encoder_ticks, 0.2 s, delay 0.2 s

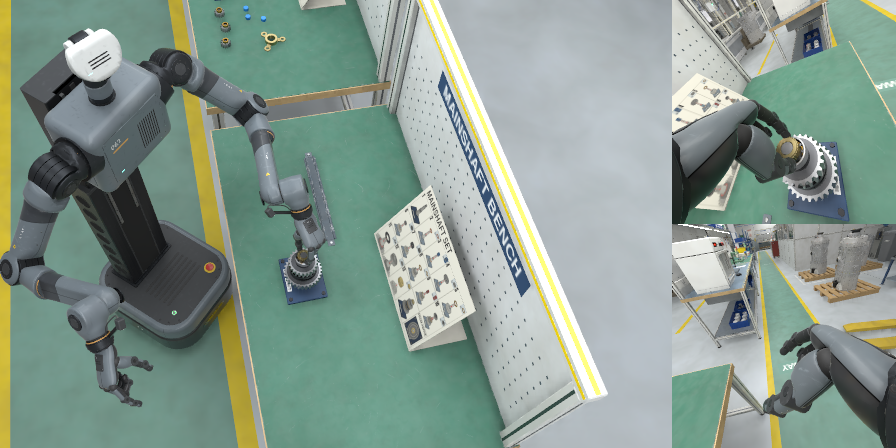R joints -12 40 18 124 20 -74 94, 514 -502 318, 62 25 -74, 29 -95 -8, 48, tips 17 2 124, 28 90 125, 6 44 75, -13 40 66. L joints 32 33 -39 98 34 -64 34, 623 77 179, -5 -14 -99, -95 31 0, 16, tips 15 -26 123, 26 -71 125, 6 -45 64, -13 -42 57. Torso joints 774. Base. Camera 1061 -663 1922, -21 44 -87, 85 52 6
1916,2508,2255,3461,2270,1209,3116,48,17,2,124,28,90,125,6,44,75,-13,40,66,2411,2420,1600,3163,2433,1323,2436,16,15,-26,123,26,-71,125,6,-45,64,-13,-42,57,774,0,0,2048

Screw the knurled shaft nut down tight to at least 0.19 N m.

1917,2508,2256,3459,2271,1210,3115,48,17,2,124,27,91,125,6,44,75,-13,41,66,2446,2446,1599,3132,2586,1357,2249,1,23,-60,109,23,-38,110,6,-45,63,-13,-42,57,774,0,0,2048
